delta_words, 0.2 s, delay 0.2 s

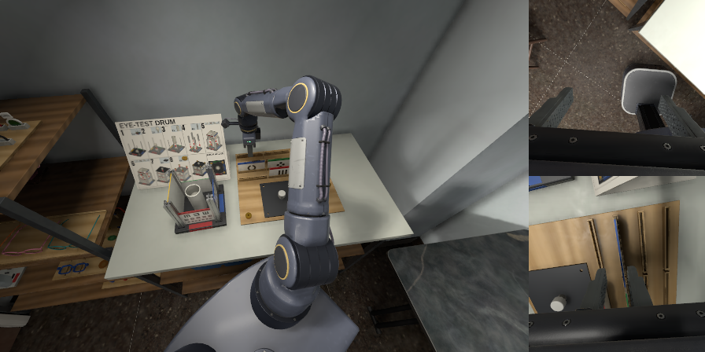R -60 609 610, 0 100 0, -8 0 100, 26. L -548 428 36, 0 100 0, 74 0 67, 110. Base. Head -42 52. Camera 1601, 0 79 61, 100 0 0

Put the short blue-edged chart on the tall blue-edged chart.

R right 10 down 42 away 9 ccw 4 L right 0 B500500500
